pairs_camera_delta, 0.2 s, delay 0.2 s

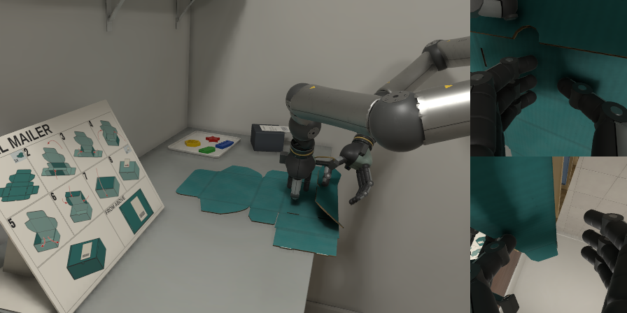R 295 92 1124, -48 81 -33, 87 48 -8, 74, tips 0 -46 145, 23 46 146, 0 46 146, -23 46 146. L 171 95 1124, 2 73 68, -27 66 -70, 22, tips 0 19 142, 23 -21 146, 0 -21 146, -23 -21 146. Base. Camera 1325, 7 -94 -33

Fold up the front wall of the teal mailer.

R: position x=-8 y=+3 z=+4 rotation rx=+0.0 ry=+0.7 rz=-1.1 grip=+18 thumb thumb_x=+0 thumb_y=-18 thumb_z=-1 index index_x=+0 index_y=+0 index_z=+0 middle middle_x=+0 middle_y=+0 middle_z=+0 ring ring_x=+0 ring_y=+0 ring_z=+0 | L: position x=+2 y=+20 z=-2 rotation rx=-1.0 ry=+0.4 rz=-0.5 grip=+37 thumb thumb_x=+0 thumb_y=+37 thumb_z=+4 index index_x=+0 index_y=+0 index_z=+0 middle middle_x=+0 middle_y=+0 middle_z=+0 ring ring_x=+0 ring_y=+0 ring_z=+0 | base forward=+0 left=+0 turn_left=+0.0
